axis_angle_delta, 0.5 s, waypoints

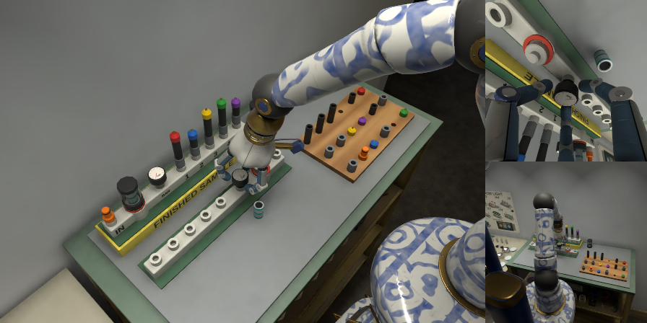R 521 181 85, 21 12 -97, -43 90 2, 43, tips 0 -31 146, 25 15 145, -25 14 145. Base. Camera 123 523 770, 48 -42 -77, -66 -75 -1

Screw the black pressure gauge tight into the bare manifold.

position: 0.2 0.0 0.0; rotation: -0.28 0.26 0.93 36.2; gripper: 4.8; thumb: 0.0 -0.1 0.0; index: 0.3 0.1 0.1; middle: -0.3 0.2 0.1
base: 0.0 0.0 0.0
